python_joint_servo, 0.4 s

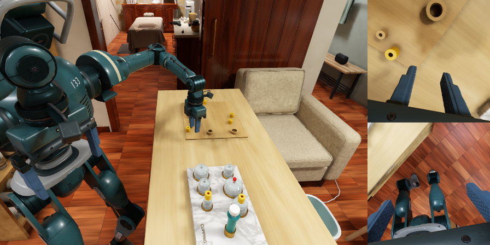R joints 124 42 -88 114 -57 101 -104, 341 -142 331, 0 0 -100, 0 -100 0, 110. L joints 53 90 -61 118 85 -82 83, 343 413 81, 1 0 -100, 81 -59 0, 38. Torso joints 420. Base. Camera 667 -290 637, -39 72 -57, 88 48 0
right.servo_j([2.159, 0.733, -1.544, 1.989, -0.991, 1.761, -1.820])
right.gripper.move(0.110)
left.servo_j([0.919, 1.564, -1.070, 2.067, 1.487, -1.436, 1.454])
left.gripper.move(0.038)
torso.move(0.420)
base.move(0.000, 0.000, 0.000)

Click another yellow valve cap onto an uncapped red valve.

right.servo_j([2.157, 0.733, -1.545, 1.992, -0.994, 1.759, -1.819])
left.servo_j([0.912, 1.768, -1.228, 2.102, 1.523, -1.245, 1.361])
torso.move(0.421)
